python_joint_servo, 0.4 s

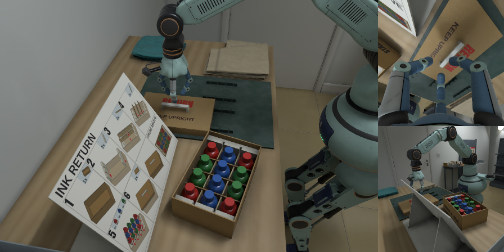R joints -6 43 70 -1 61 90, 604 70 134, 0 0 -100, 12 -99 0, 38, tips 0 -27 146, 23 13 146, -23 14 147. Torso joints 297. Base. Camera 418 824 732, 13 -71 -69, -98 -17 -1
arm.servo_j([-0.112, 0.744, 1.230, -0.009, 1.060, 1.563])
arm.gripper.move(0.038)
arm.move_thumb(0.000, -0.027, 0.146)
arm.move_index(0.023, 0.013, 0.146)
arm.move_middle(-0.023, 0.014, 0.147)
torso.move(0.297)
base.move(0.000, 0.000, 0.000)

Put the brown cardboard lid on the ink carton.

arm.servo_j([-0.057, 0.778, 1.203, -0.003, 1.046, 1.630])
